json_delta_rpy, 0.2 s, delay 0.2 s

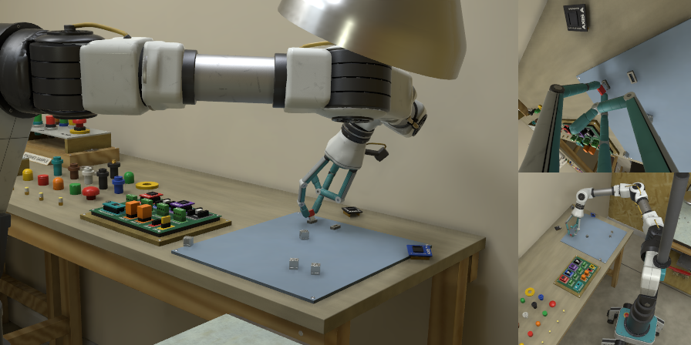R 608 -348 22, 16 45 -88, -94 -21 -28, 38, tips 0 -16 200, -38 -22 122, -13 7 200. Base. Camera -681 -868 418, 87 44 -22, 45 -89 2

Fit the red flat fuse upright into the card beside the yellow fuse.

{"arm": {"position": {"x": -0.5, "y": -0.9, "z": -2.0}, "rotation": {"roll": 6.2, "pitch": 0.7, "yaw": -0.3}, "grip": 0.13}}
